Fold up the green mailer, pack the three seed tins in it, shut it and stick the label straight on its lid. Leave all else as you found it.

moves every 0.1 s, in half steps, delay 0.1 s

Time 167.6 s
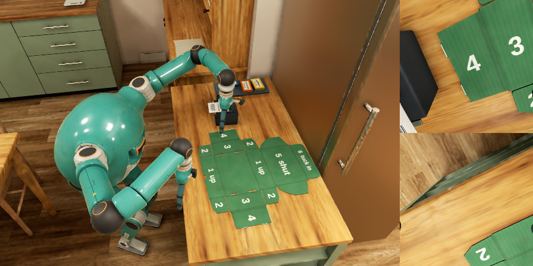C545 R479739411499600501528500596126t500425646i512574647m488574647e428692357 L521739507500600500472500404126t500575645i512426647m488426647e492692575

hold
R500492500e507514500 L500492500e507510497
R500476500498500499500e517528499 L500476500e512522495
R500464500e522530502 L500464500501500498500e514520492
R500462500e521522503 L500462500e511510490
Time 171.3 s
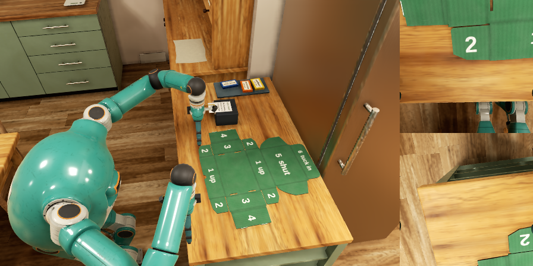C545 R483732377499600500494500600126t500425646i512574647m488574647e458702313 L490731481500600500506500400126t500575645i512426647m488426647e444699535

B497475517
B497477515
R500500500 B498481513
B498484511
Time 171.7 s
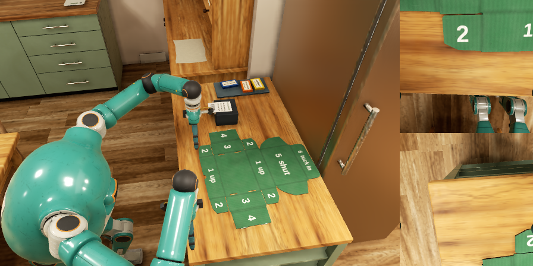C545 R484732372499600500489500599126t500425646i512574647m488574647e463702306 L486731476500600500511500401126t500575645i512426647m488426647e438699528

B498487509
B499491506
B499495504
hold
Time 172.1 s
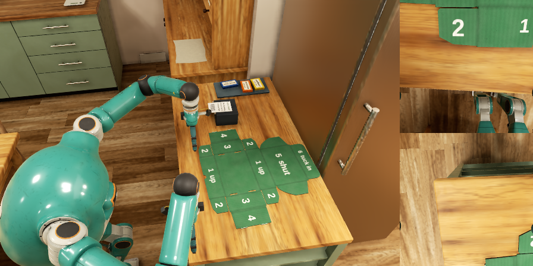C545 R485731369499600500487500599126t500425646i512574647m488574647e465702303 L484731474500600500514500401126t500575645i512426647m488426647e434699524

hold
hold
hold
hold
hold
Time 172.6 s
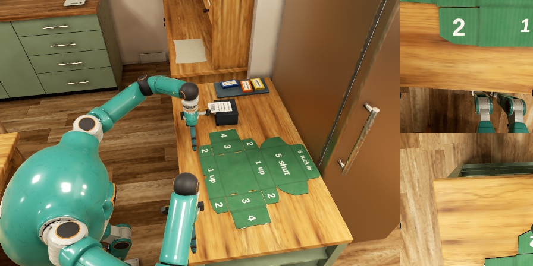C545 R485732369499600500487500599126t500425646i512574647m488574647e465702303 L484731474500600500514500401126t500575645i512426647m488426647e434699523

L500502496497500501500
L502506489493498500500
L503510483490496501500
L502512478486496501500e495500504
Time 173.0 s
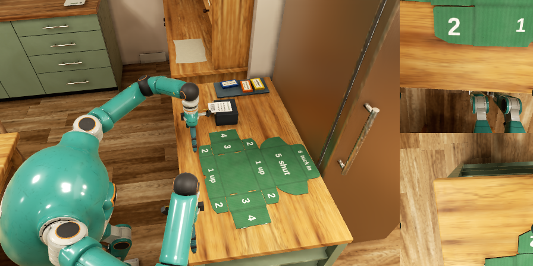C545 R485732369499600500487500599126t500425646i512574647m488574647e465702303 L485732473500600497515497401126t500575645i512426647m488426647e434699523

L503514472481494500500e495500504
L504514465477492503500e495500504
L504516458472490504500e494506506
L507512453468488502500e494508506
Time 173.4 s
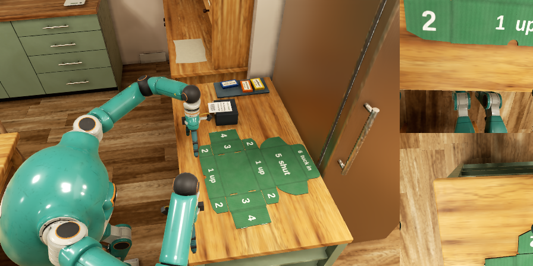C545 R485732369499600500487500599126t500425646i512574647m488574647e465702303 L485735465498598482520483403126t500575645i512426647m488426647e433700524

L507512449465486505500e494508506
L509508445461482507500e490504508
L513504443458476508500e490506508
L519498444457472509500e490510508
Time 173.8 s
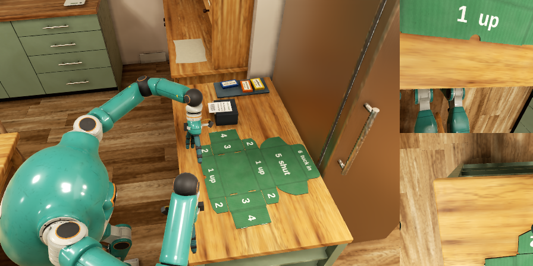C545 R485731369499600500487500599126t500425646i512574647m488574647e465702303 L487736453499590456532459415126t500575645i512426647m488426647e432701525

L524494447453470512500e490510508
L531488451451464513500e490510508
L539484458450458514500e486514512
L549478469449456516500e487512511
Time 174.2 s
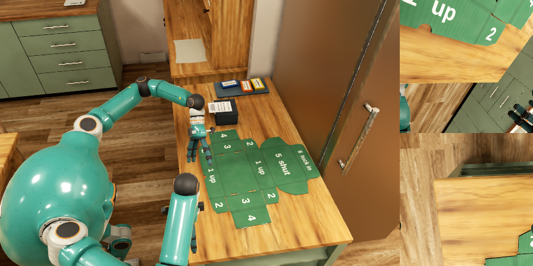C545 R485732369499600500487500599126t500425646i512574647m488574647e465702303 L493734441506569428555438444126t500575645i512426647m488426647e430703527

L561474480449452516500e487512511
L573470495449448516500e488508509
L582470511448444518500e488510509
L594462530449440516500e491508507
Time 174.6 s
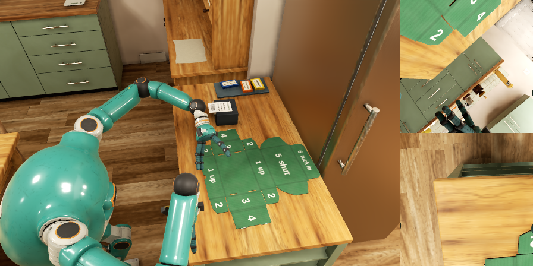C545 R485731369499600500487500599126t500425646i512574647m488574647e465702303 L508728437529540413575434494126t500575645i512426647m488426647e428706529

L601462549451438513500e495508504
L607456566454436507500e500500500
L609452586456432504500e501494498
L607452601460432504500
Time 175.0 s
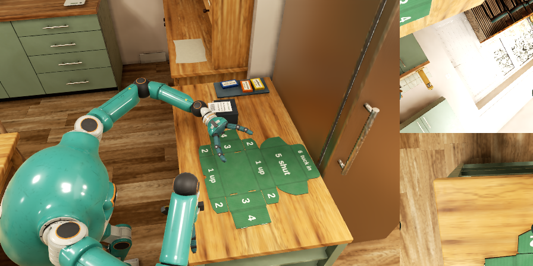C545 R485731369500600500487500599126t500425646i512574647m488574647e466702303 L531718450565514426569450551126t500575645i512426647m488426647e427707530

L602456614465430505500
L592460622471430506500e516494489
L576470622476432509500e517490487
L559484616481436517500e522486483
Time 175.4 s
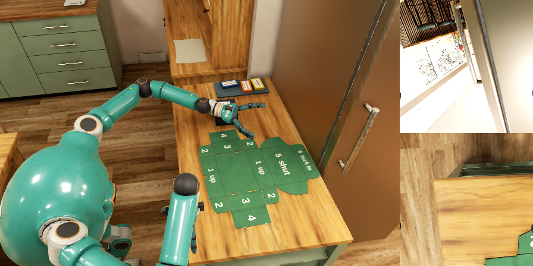C545 R485732369499600500487500599126t500425646i512574647m488574647e465702303 L553709476594504465534470589126t500575645i512426647m488426647e429705528

L541494608485440521500e519486483
L523506595486448527500e519484483
L510520581486454531500e520482482
L499524564488460535500e517484482
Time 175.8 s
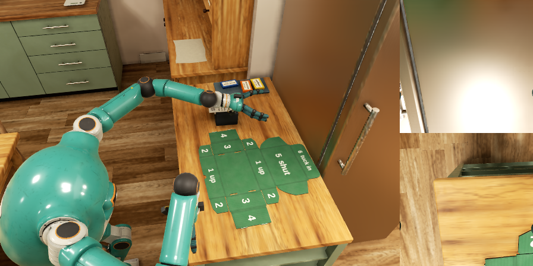C545 R485731369499600500487500599126t500425646i512574647m488574647e465702303 L561710499598519505498484599126t500575645i512426647m488426647e433702525

L486532550489468538500e516486484
L480534534489474538500
L474530524489480538500
L471534513489484538500
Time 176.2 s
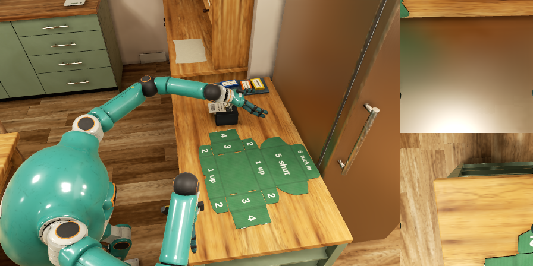C545 R485731369500600500487500599126t500425646i512574647m488574647e465702303 L557717510586546524479489597126t500575645i512426647m488426647e436699521

L469526505490488533500
L469524498489492531500
L471518494491496527500
L475516492492498525500
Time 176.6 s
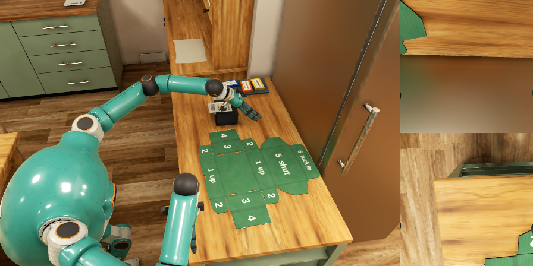C545 R485732369499600500487500599126t500425646i512574647m488574647e465702303 L550724511570567525474491596126t500575645i512426647m488426647e438696519

L479512492493498519500
L482508492494500515500
L487504495496500511500
L493502496
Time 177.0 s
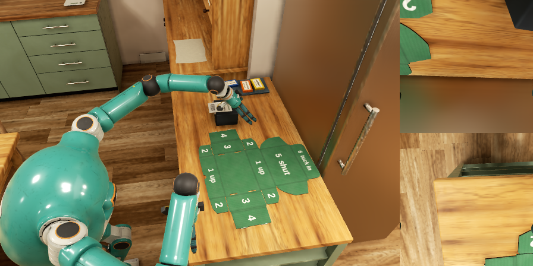C545 R485732369499600500487500599126t500425646i512574647m488574647e465702303 L545726509560577522475492596126t500575645i512426647m488426647e439695517

hold
hold
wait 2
R540508515501500491500t500504500i500496500m500496500e503484507 L500510500t500496500i500504500m500504500
R580516526503498483500t500512500i500488500m500488500e505466515 L500518500t500488500i500512500m500512500
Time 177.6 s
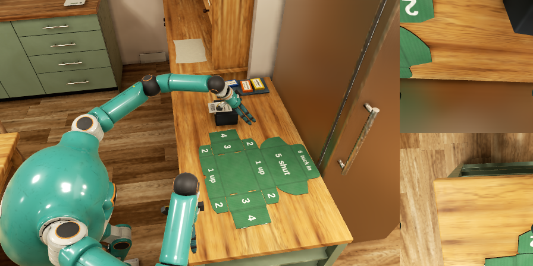C545 R485731369499600500487500599126t500425646i512574647m488574647e465702303 L545726508558578522475492596126t500575645i512426647m488426647e439695517

R597518532503498479500e508466521 L500524500t500488500i500512500m500512500
R597518532504498477500t500510499i500490499m500490499e512482526 L500522500t500490500i500511500m500511500
R597518532505498475500t500507499i500490499m500490499 L501522498t500493500i500511500m500511500
R598518530505498475500t500506500i500489500m500489500 L501522498t500494500i500511500m500511500
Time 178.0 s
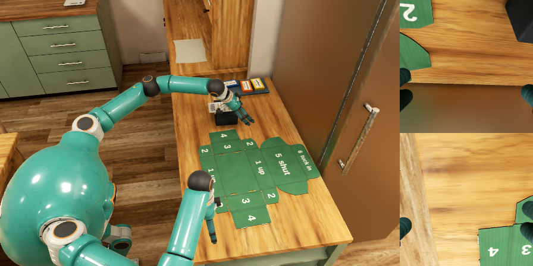C545 R503735376513599502486500599107t500437646i512561647m488561647e467696307 L545731508558578522475492596106t500562646i512439647m488439647e439696518

R597518532504498477500t500506500i500488500m500488500 L501522498t500495500i500511500m500511500
R597520532503498476500t500506500i500487500m500487500 L500522500501500503500t500494500i500511500m500511500
R599520533504498474500t500507500i500488500m500488500 L500522500t500493500i500511500m500511500
R597520532505498475500t500508500i500488500m500488500 L501520498500500500500t500492500i500511500m500511500
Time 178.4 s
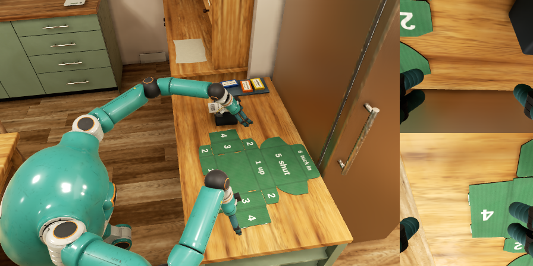C545 R525740383529595505484500599085t500445645i512547647m488547647e472700315 L545736508558578522475492596086t500556646i512452647m488452647e439699518

R597520532504498477500t500509500i500488500m500488500 L501514498t500491500i500512500m500512500
R597520532503498476500t500509500i500494500m500494500 L500504500t500491500i500512500m500512500
R597520532503498476500t500509500i500495500m500495500 Lt500491500i500512500m500512500
R597520532504498477500t500509500i500496500m500496500 Lt500491500i500513500m500513500
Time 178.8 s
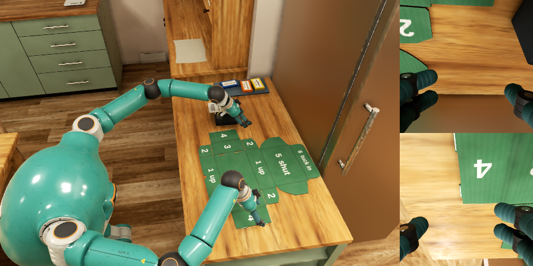C545 R546744390545589508483500599063t500455645i512534647m488534647e476704325 L545739508558578522475492596063t500545646i512466647m488466647e439700518

R599520533505498475500t500507500i500499500m500499500 Lt500489500i500513500m500513500
R591518531504498477500t500506499i500494499m500494499 Lt500488500i500513500m500513500
R556512519502498485500t500503500i500499500m500499500 Lt500487499i500506499m500506499
Rt500503500i500498500m500498500 Lt500487499i500506499m500506499
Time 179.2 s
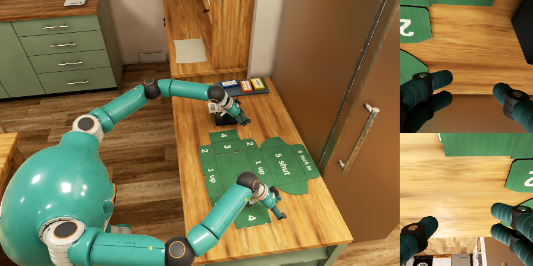C545 R567748397558581511481500598050t500464645i512531646m488531646e478708339 L545739508558578522475492596036t500533646i512480647m488480647e439700518

R503500499t500511498i500492499m500492499 Lt500487500i500504500m500504500
Rt500503500i500501500m500501500 Lt500493500i500501500m500501500
Lt500494498i500506498m500506498
R500502500 L500502500t500488495i500512496m500512496
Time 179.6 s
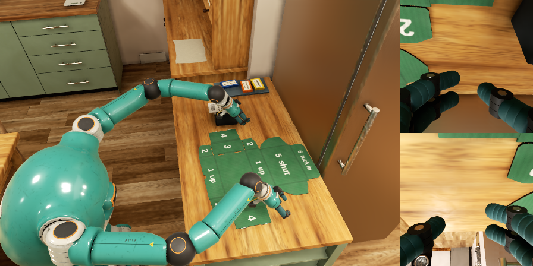C545 R569748398560579512481500598038t500471644i512526646m488526646e478709340 L545738508558578522475492596016t500519646i512486647m488486647e439700518

R491516495500502500500 L499520495t500499500i500501500m500501500
R481530489 L497542489t500495499i500502500m500502500e502510501
R482538492 L497554486500502500500t500503502i500494502m500494502
R489538496 L497552486t500500501i500499500m500499500
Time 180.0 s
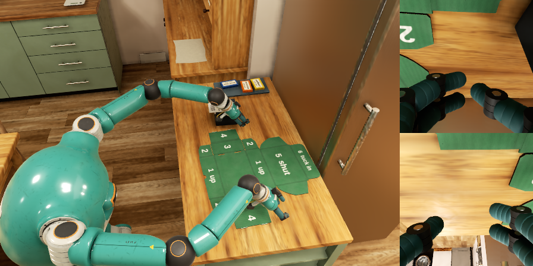C545 R567752397561579511482500598045t500469645i512530646m488530646e478711338 L545743507558579522475492596005t500513644i512491645m488491645e439701518

R492540502 L496550491t500502502i500496501m500496501
R495536501 L497546493i500498501m500498501
R499522502 L498542496
L499538497
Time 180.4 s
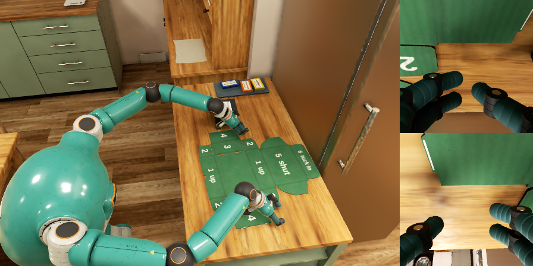C545 R565760396561579511482500598045t500469645i512530646m488530646e477715335 L544754505558578521476492597009t500514645i512488646m488488646e439705519

R500506500 L501524498
Ri500501501 L500510500
hold
hold
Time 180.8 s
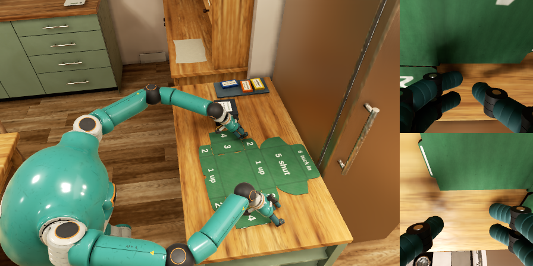C545 R565760396561578512482499598044t500469645i512530646m488530646e477716335 L544758504559578521476492597010t500514646i512488646m488487647e439708519

R479506511e500494493 L482506492i500498501
R459504518 L464504483
R446504509i500503501 L451504480
R441506493497502501500 L448504481i500497501
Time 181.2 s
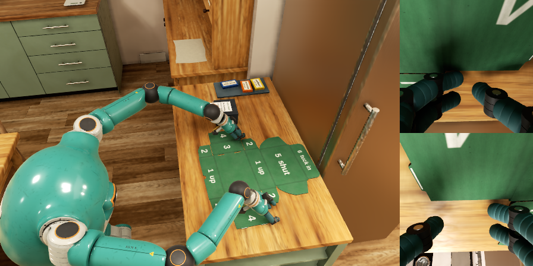C545 R560760399561578512482499598044t500469645i512529646m488530646e477715334 L539758502559578521476492597009t500514646i512489646m488487647e437707521

R439506485 L448504481501502503500i500496501
R440506483499502502500i500504501 L448504481e473486521
R441506481 L448504481i500495502
R440506480 L447504483499502502500i500494502
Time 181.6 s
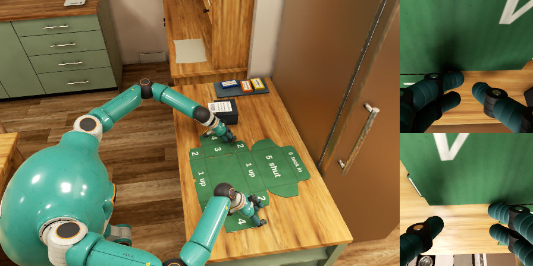C545 R547760395561578511483500599044t500469645i512529646m488530646e475715324 L528758498559578521477492597009t500514646i512489645m488487647e431705526

R440506480i500504501 L447504483
R441508481499502502500i500504501 L448504481i500494503
R442508480i500504501 L448506481502502501500i500494503
R441508479 L448506481i500493503
